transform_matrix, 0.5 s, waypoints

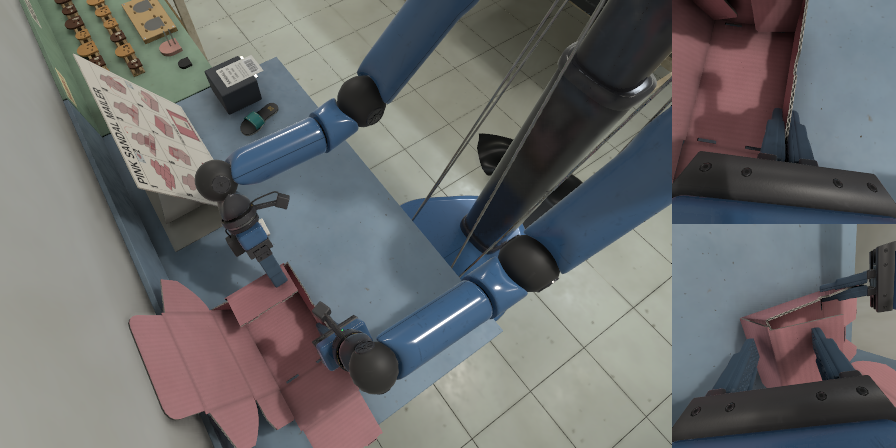R 652 -68 898, -3 61 -79, 0 79 61, 67. L 621 81 851, 9 -55 -83, -99 -1 -11, 7. Base. Camera 665 230 1657, -21 -38 -90, -84 54 -3
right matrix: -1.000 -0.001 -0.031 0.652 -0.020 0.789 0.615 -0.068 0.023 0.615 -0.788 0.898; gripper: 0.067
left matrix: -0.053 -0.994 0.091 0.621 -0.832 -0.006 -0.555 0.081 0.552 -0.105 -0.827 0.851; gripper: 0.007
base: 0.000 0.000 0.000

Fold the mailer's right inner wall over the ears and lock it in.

right matrix: -0.999 -0.002 -0.033 0.653 -0.022 0.791 0.612 -0.068 0.025 0.612 -0.790 0.897
left matrix: -0.052 -0.994 0.095 0.623 -0.821 -0.012 -0.571 0.081 0.569 -0.108 -0.815 0.848; gripper: 0.000
base: 0.056 0.000 0.000
